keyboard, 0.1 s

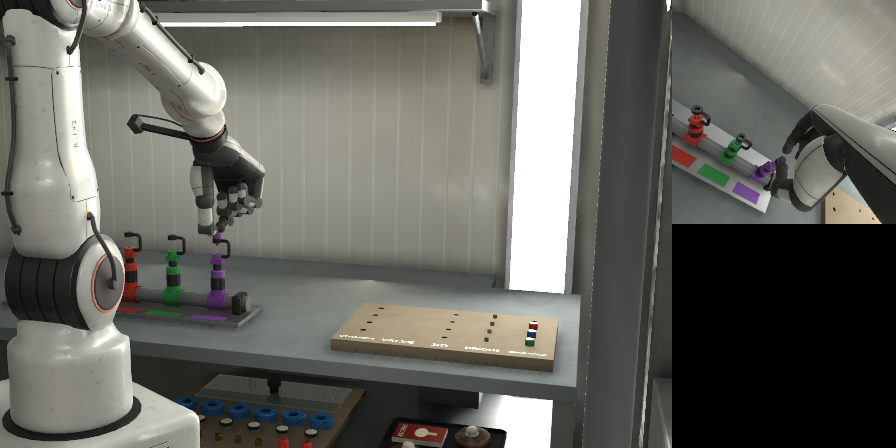R -209 321 1548, 0 100 0, 28 1 96, 8, tips 24 45 155, 25 87 157, 9 61 98, -14 59 86, -31 57 78. Base. Camera 472, 0 19 98, 100 -1 0

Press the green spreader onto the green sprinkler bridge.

> d1 r3 x1 ring 0 -2 3 little 0 0 2
